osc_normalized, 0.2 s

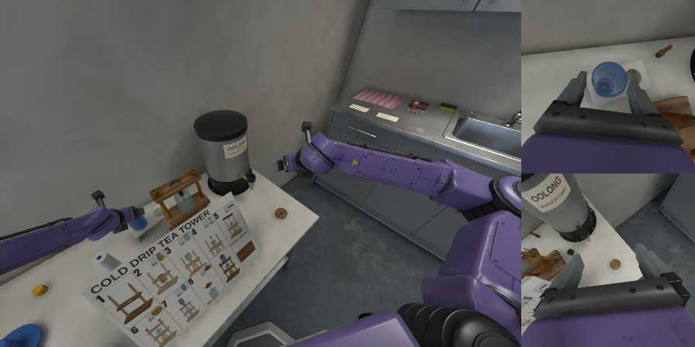R 536 -229 335, 67 0 -74, 1 -100 0, 94. L 618 376 137, 64 12 -76, 19 -98 0, 74. Base. Camera 130 -20 731, 69 -18 -70, -25 -97 0

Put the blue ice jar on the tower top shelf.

[0.000, 0.000, 0.000, 0.000, 0.000, 0.000, -1.00, 0.054, 0.011, -0.090, 0.000, 0.000, 0.000, -0.57, 0.000, 0.000, 0.000]
